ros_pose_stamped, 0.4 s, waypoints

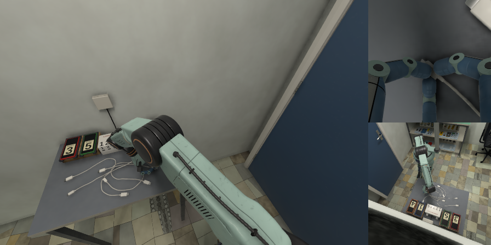R 459 211 6, -25 -45 -86, 42 75 -52, 8, tips 0 -6 133, 13 7 132, -13 7 132. Base. Camera 50 184 713, 68 -23 -70, -32 -95 0
pose: {position: {x: 0.4585, y: 0.2110, z: 0.0056}, orientation: {x: -0.242, y: -0.933, z: 0.259, w: 0.065}}
gripper: {position: 0.0081}
thumb: {thumb_x: 0.0000, thumb_y: -0.0065, thumb_z: 0.1325}
index: {index_x: 0.0131, index_y: 0.0066, index_z: 0.1324}
middle: {middle_x: -0.0132, middle_y: 0.0070, middle_z: 0.1324}
base: {forward: 0.0000, left: 0.0000, turn_left: 0.000}

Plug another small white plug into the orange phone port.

pose: {position: {x: 0.4586, y: 0.2112, z: 0.0068}, orientation: {x: -0.242, y: -0.933, z: 0.260, w: 0.065}}
gripper: {position: 0.0000}
thumb: {thumb_x: 0.0000, thumb_y: -0.0046, thumb_z: 0.1301}
index: {index_x: 0.0065, index_y: 0.0037, index_z: 0.1289}
middle: {middle_x: -0.0066, middle_y: 0.0037, middle_z: 0.1289}
